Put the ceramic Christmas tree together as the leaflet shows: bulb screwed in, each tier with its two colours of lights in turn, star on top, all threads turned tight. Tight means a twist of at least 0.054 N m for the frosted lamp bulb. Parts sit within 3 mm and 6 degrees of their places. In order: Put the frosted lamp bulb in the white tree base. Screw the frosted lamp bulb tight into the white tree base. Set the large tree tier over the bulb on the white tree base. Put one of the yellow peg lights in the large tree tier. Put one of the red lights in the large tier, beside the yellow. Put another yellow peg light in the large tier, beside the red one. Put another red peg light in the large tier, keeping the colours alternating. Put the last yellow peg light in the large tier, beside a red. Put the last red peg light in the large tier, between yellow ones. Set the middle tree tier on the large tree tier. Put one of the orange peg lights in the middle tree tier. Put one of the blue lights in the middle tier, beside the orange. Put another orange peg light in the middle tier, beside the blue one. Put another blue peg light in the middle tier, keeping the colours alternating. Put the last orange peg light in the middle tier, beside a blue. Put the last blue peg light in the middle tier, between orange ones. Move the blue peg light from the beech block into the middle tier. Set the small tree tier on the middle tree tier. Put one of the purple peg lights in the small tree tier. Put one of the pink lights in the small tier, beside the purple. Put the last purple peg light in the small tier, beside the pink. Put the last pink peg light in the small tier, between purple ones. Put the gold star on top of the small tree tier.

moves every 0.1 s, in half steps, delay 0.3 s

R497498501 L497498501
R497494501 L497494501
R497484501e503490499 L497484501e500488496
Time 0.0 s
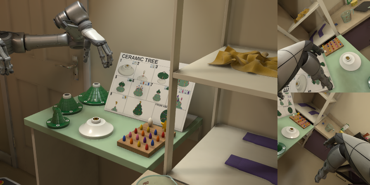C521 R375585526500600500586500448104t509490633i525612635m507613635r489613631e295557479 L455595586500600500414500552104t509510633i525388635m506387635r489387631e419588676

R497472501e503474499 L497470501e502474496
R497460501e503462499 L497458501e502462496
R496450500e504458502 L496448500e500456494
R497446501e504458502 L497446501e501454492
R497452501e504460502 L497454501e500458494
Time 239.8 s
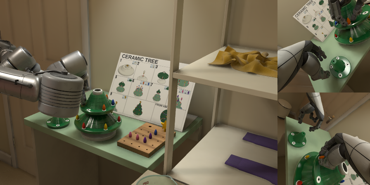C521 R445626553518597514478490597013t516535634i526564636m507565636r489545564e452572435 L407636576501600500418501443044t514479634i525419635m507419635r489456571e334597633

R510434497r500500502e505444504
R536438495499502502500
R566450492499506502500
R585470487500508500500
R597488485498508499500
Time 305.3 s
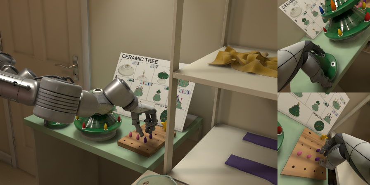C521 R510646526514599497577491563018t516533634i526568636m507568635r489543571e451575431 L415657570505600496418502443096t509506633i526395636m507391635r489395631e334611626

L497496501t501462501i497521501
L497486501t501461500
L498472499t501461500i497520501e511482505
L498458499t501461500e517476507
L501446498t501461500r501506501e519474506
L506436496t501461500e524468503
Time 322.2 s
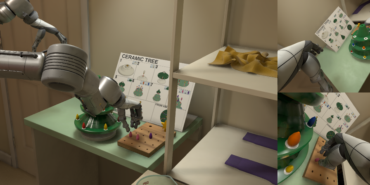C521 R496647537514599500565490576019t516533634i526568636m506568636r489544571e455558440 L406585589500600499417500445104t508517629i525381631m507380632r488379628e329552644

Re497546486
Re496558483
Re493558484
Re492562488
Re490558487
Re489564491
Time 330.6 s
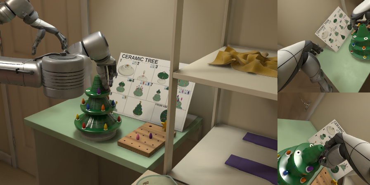C521 R471608555513599508515490598014t516535634i526565636m507565636r489544568e454561438 L406585589500600499417500445104t508517629i525381631m507380632r488379628e329553644

R578556506499516493500t500499500e504532527
R578564499499518493500
R575564490497518492500
R570564477497518492500
R564566463497518490500
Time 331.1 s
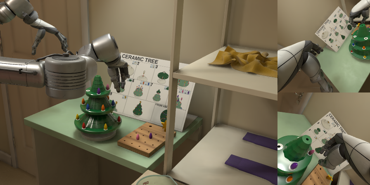C521 R485614556516599505524491597019t516533634i526568636m507568636r489543571e455564442 L406585589500600499417500445104t508517629i525381631m507380632r488379628e329553644

R560566449497518490500
R554566440499518493500
R547562437499518493500
R542558439497516492500
R529544456498512495500e493524491
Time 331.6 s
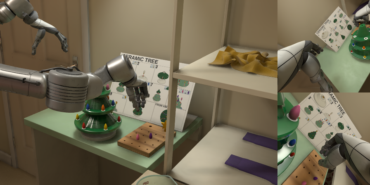C521 R505632548522597498540493592019t516533634i526568636m507568636r489543571e454574443 L406585589500600499417500445104t508517629i525381631m507380632r488379628e329552644

R514530476500506496500e496516498
R505516489
R499504497
hold
hold
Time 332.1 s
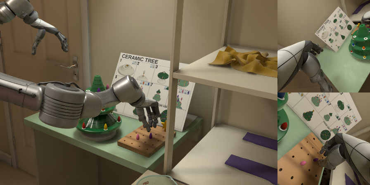C521 R515646535526596494550492586019t516533634i526568636m507568636r489543571e452581438 L406585589500600499417500445104t508517629i525381631m507380632r488379628e328552644

hold
hold
hold
R496496500
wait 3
R497512501500502500500
R497528503
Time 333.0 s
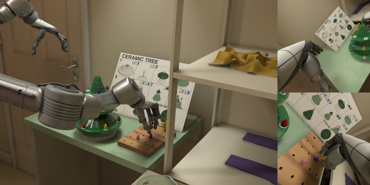C521 R515646535527596494550492586019t516533634i526568636m507568636r489543571e452582438 L406585589500600499417500445104t508517629i525381631m507380632r488379628e329552644

R497534501
R498530499500500500500
R497516501
hold
R496498498
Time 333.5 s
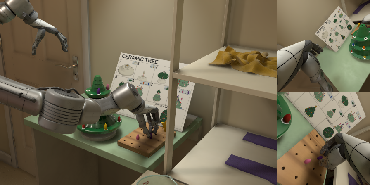C521 R516653535526596494551492586019t516533634i526568636m507568636r489543571e451586439 L406585589500600499417500445104t508517629i525381631m507380632r488379628e329552644

R496498498t500502500i500497500m500498500
Rt501505500i500493500m500494500
hold
Rt501505500i500493499m500494499
Rt501504500i500493499m500494499
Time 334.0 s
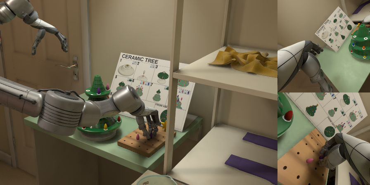C521 R515654535526596494551492586017t516534634i526567636m507567636r489543571e451587439 L406585589500600499417500445104t508517629i525381631m507380632r488379628e329552644

Rt500502500m500495500
Ri499498499m499500500
Rt501507498i499498499m500499499r500500499
Rt501512496i499496498m500498498r500500497
Rt501509497
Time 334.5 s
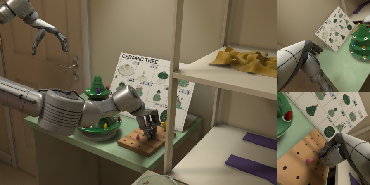C521 R515654535526596494551492586005t516537635i526559636m507559636r489543571e451587439 L406585589500600499417500445104t508517629i525381631m507380632r488379628e329552644

Rt500506498i499496499r500500497
Rr500500497
Rt500506498r500500497
Rt500506498r500500497
hold
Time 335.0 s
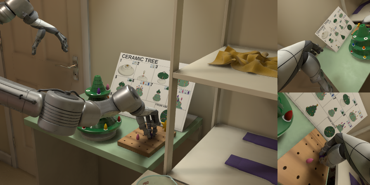C521 R515654535526596494551492586004t517539634i526559636m507560635r489543568e451587439 L406585589500600499417500445104t508517629i525381631m507380632r488379628e329552644

Rt500507498r500501498
R498492499
R498482499
R497470501t500506498r500501499
R495460502
R487448512500504500500
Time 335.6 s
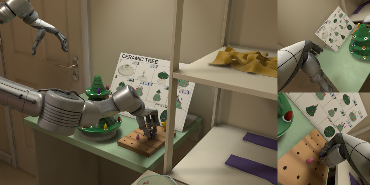C521 R515654535526596494551492586004t517539634i526559636m507560635r489544563e451587439 L406585589500600499417500445104t508517629i525381631m507380632r488379628e329552644

R478436523500508500500
R465428538500512500500
R460420546500514500500t500507498e513470538
R456418549497514501500t500508498i499496498r500501499e514466546
R456416549497514501500t500509498i498495498m499497499e512468550
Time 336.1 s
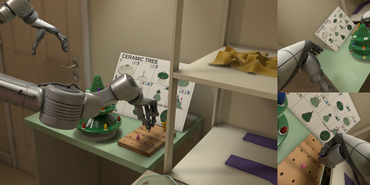C521 R513642538526596493553491584005t517539634i526559636m507560635r489545562e452582439 L406585589500600499417500445104t508517629i525381631m507380632r488379628e329552644

R456418549500514500500t500509498r500501499e512468556
R456418549500514500500t500509497m500496498r500500499
R449420546500516500500t500508497
R440426542499516502500t500508497
R430432534497516501500t500508498m500497499
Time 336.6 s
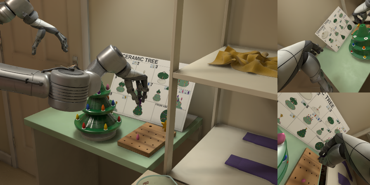C521 R502620551525596490564492576004t517540634i526560636m506560635r489546561e455573449 L406585589500600499417500445104t508517629i525381631m507380632r488379628e329552644

R422440529498516499500t500509498
R412454520500516500500t500509498
R404464513497516501500t500509497e498478549
R401474510497516501500t500508497
R406488507497516501500t500508497
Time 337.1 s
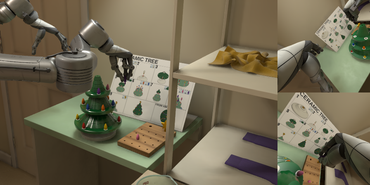C521 R486601561523596486575492566004t517539634i525559636m507560635r489546561e456565462 L406585589500600499417500445104t508517629i525381631m507380632r488379628e329552644

R425518504497512501500t499508497
R450544501t499508497
R475548498499502502500t499508498
R493538497t499508498
R497520497t499508498i499495498
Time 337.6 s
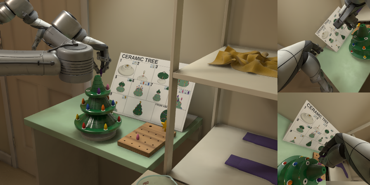C521 R461597564521596483583492554004t517539634i525560636m507560635r489546561e455564474 L405584589500600499417500445104t508517629i525381631m507380632r488379628e329553644

Rt499509497
Rt499509497
R498498499t499509497
Rt499508497
Rt499508497
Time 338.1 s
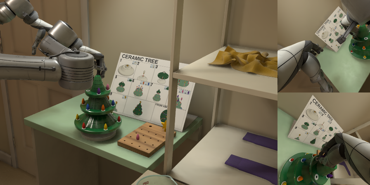C521 R458606564520596482584492554004t517539634i525559636m507560635r489546561e454569475 L406585589500600499417500445104t508517629i525381631m507380632r488379628e329553644

R499500497t499508498
R502500496t499508498
Rt499508498
Rt499508497
Rt499508497
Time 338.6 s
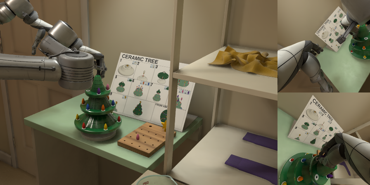C521 R458606564520596482584493554004t517539634i526559636m507560635r489546561e454569475 L406585589500600499417500445104t508517629i525381631m507380632r488379628e329553644

Rt499508497
R496498498t498508498
R496500498503500499500t498508498
R497502497t498508498
R497506497t498508497
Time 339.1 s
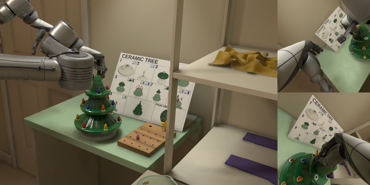C521 R459606564520596482584492554004t517539634i526559635m507560635r489546561e454569474 L406585589500600499417500445104t508517629i525381631m507380632r488379628e329553644

R499510497t498508497
R499510497t498508497
R498508499t498508498
R496510498t498508498
Rt498508498
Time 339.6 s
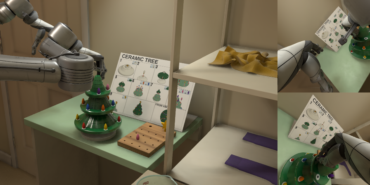C521 R458608564520596483584492554004t517539634i526559635m507560635r489546561e454571474 L406585589500600499417500445104t508517629i525381631m507380632r488379628e329553644

R499502497t498508497
Rt498508497
Rt498508497m499496498
Rt498508498
Rt499504499i500498499m500498499
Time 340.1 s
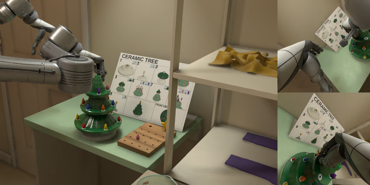C521 R458610564520596483584492554004t517539634i526559635m507560635r489546561e454572474 L406585589500600499417500445104t508517629i525381631m507380632r488379628e329553644

Rt500501500i500501500m501500500
Rt500499500m501501500
Rm500501500
Rt500499500i500501500m500501500
Rt500499500m500502500
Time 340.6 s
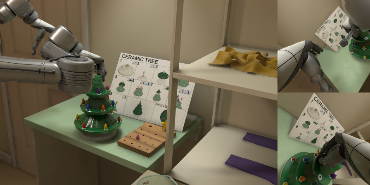C521 R459610564520596483584492554005t517539634i526560635m507560635r489546561e454572474 L406585589500600499417500445104t508517629i525381631m507380632r488379628e329553644

Rt500498500i500502500m500503500
Rm500502500
Ri500503500m500502500r500498504
Rt500501500r500497507
R496488498m500501500r500498507
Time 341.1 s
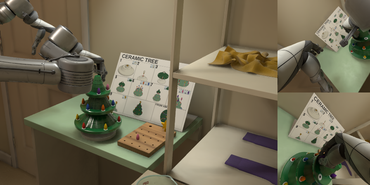C521 R459610564520596483584492554009t516537634i526562636m507562635r489546561e454572474 L406585589500600499417500445104t508517629i525381631m507380632r488379628e329553644

R496470498r500500506e501480503
R499448497t500497500i500503500m500504500r500500504e502464505
R501430498
R511426489500498500500i500503500
R532432474500494500500
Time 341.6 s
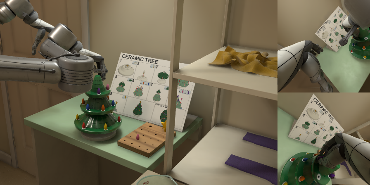C521 R458607564520596483584492554012t516536634i526565636m507564635r489543569e454570474 L406585589500600499417500445104t508517629i525381631m507380632r488379628e329553644

R552462456500488500500
R570502444500484500500
R576536440502482501500
R573558443503482499500e497526410
R566572449501482498500
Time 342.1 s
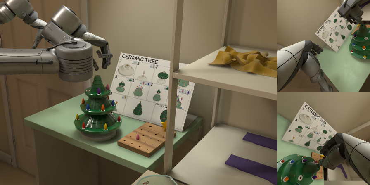C521 R465591559521596484581492558019t516533634i526568636m507568635r489543571e456561467 L405585590500600499417500445104t508517629i525381631m507380632r488379628e329553644

R555582455501482498500
R548588461500482500500
R545592464500482500500
R542596465501482498500
R540598465501482498500e486540464
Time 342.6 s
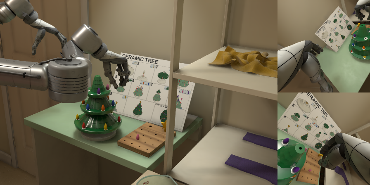C521 R484607545524596488570491571019t516533634i526568636m507568635r489543571e455568444 L406585589500600499417500445104t508517629i525381631m507380632r488379628e328552644

R540596466503482499500e487538473
R539592468503482499500e487536478
R530580473501486498500
R519558484501492498500
R507534492500496500500
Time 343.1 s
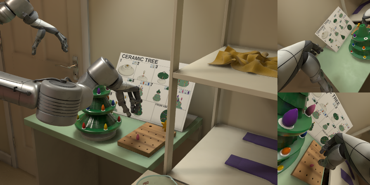C521 R497633536526596492557492582019t516533634i526568636m507568635r489543571e451578432 L406585589500600499417500445104t508517629i525381631m507380632r488379628e329553644

R499512497
hold
hold
hold
hold
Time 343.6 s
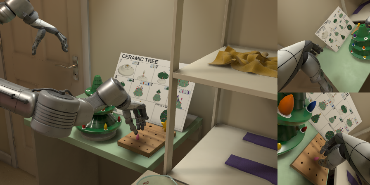C521 R503646532527596494551492586019t516533634i526568636m507568635r489543571e449583430 L406585589500600499417500445104t508517629i525381631m507380632r488379628e329553644

hold
R497498503
hold
R496496500
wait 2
R498512499
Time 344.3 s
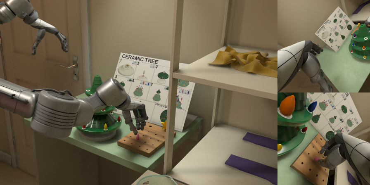C521 R502647532527596494551492586019t516533634i526568636m507568635r489543571e449584430 L406585589500600499417500445104t508517629i525381631m507380632r488379628e329553644

R500526500500498500500
R500532500
R498530499
R496518498
hold
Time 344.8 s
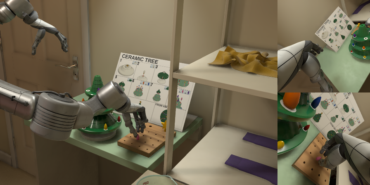C521 R502650532527596494550492586019t516533634i526568636m507568635r489543571e449585431 L406585589500600499417500445104t508517629i525381631m507380632r488379628e329553644

hold
Rt500502500i500498500m500499500
Rt501505500i500494500m500496500
Rt501505500
Rt501505500i500494500m500496500
Rt501504500i500494500m500496500
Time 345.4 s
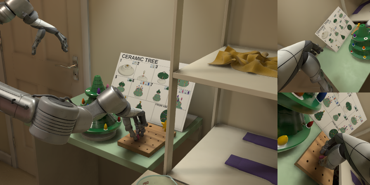C521 R502654532527596494550492586017t516534634i526567636m507568635r489543571e448588431 L406585589500600499417500445104t508517629i525381631m507380632r488379628e329553644

Rt501504500i500494499m500496500
Rt500499500i499499499m500495500
Ri499500499m500495500
Rt501504499i499498499m499500500
Rt501510497i499495499m500500499r500500499
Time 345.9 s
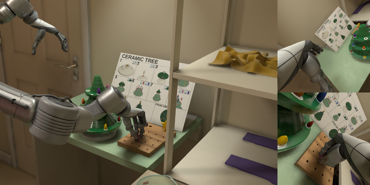C521 R502654532527596494550492586006t516539635i527560636m507561635r489543571e448588431 L406585589500600499417500445104t508517629i525381631m507380632r488379628e329553644

Rt501511497m500500499r500500497
Rt501509498i499495499m500498499
Rt500507498i499494498r500500497
Rt500507498r500500497
Rt500507498m500497499r500500497
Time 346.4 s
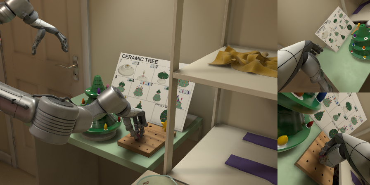C521 R502654532527596494550492586005t517540634i526560636m507561635r489543569e448588431 L406585589500600499417500445104t508517629i525381631m507380632r488379628e329553644

hold
R498492499t500508498r500501498
R498482499
R497470501t500508498i499496499r500501498
R494460500t500508498r500501499
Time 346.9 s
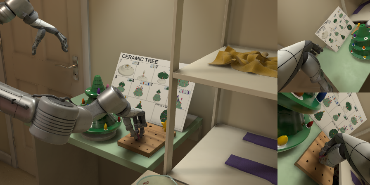C521 R502654532527596494550492586004t517539635i526559636m507560635r489543565e448588431 L406585589500600499417500445104t508517629i525381631m507380632r488379628e329553644

R482448497500492500500t500508498
R467438495500480500500t500507498i499495498
R455426493500472500500t500508498i499494498e503432471
R445418491500466500500t500509497r500501499
R443416492499464502500t500510497i498494498m499497498r500501498
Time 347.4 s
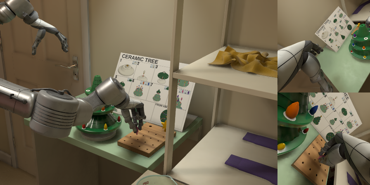C521 R500644532527596495546491588004t517540635i526560636m507560635r489545563e449583429 L406585589500600499417500445104t508517629i525381631m507380632r488379628e329553644

R441416491499462502500t500510497
R443416492501462503500t500510497
R442416494501462503500t500510497
R440420499499462502500t500510496i498493497r499501499
R439426508499464502500t500510496
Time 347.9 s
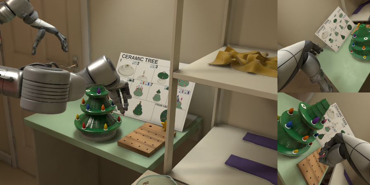C521 R486622530528596504515491598003t517540635i526560636m506559634r489546561e448563419 L406585589500600499417500445104t508517629i525381631m507380632r488379628e329553644

R438436520499464502500t499509497
R437444533499462502500t499509497
R437452548499462502500t499509498
R436460556499462502500t499510497i499493498e522488557
R437474559500462500500t499510497e524494564
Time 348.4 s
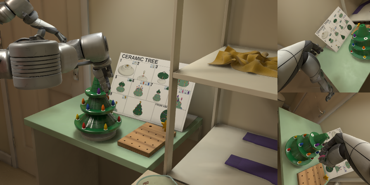C521 R470603533525596514480491598003t517540634i526560636m506559634r488547560e445548415 L406584589500600499417500445104t508517629i525381631m507380632r488379628e329553644

R443488557500466500500t499510497m501499500
R456516545500476500500t499509497
R470538531500486500500t498506498i498494498
R483544515t498506498m500499500r501499501
R492538503t498506498
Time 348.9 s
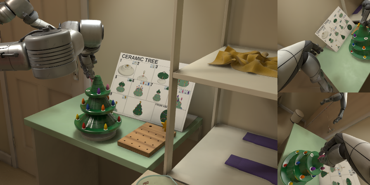C521 R454596548519596521449491586003t517540634i527560636m507559635r488547560e450545428 L406585589500600499417500445104t508517629i525381631m507380632r488379628e329553644

R496520498t498507498r500499502
R496504498t498507498
Rt498507498
Rt498507498
R497498501501500503500t498507498
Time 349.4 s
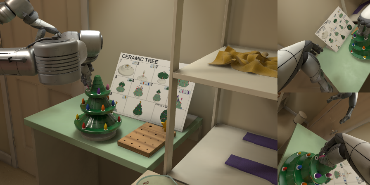C521 R452606551518596522446492584004t517540635i526560636m507559635r489546562e452551433 L406585589500600499417500445104t508517629i525381631m507380632r488379628e329553644

R497498501503500510500t498507498
R497498501502500516500t498507498
R496502500t498507498
R496506500t498507498
R496508500t498507498
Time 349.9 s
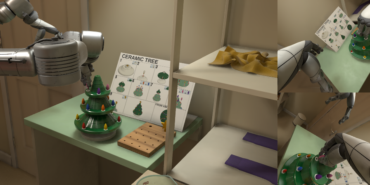C521 R451606551513596523446488584004t517540635i526560636m507559635r489546562e452551433 L406585589500600499417500445104t508517629i525381631m507380632r488379628e329553644

R498508499t498507498
R498508499t498507498
R496508498t498507498
R496508498t498507498
R498506499t498507498
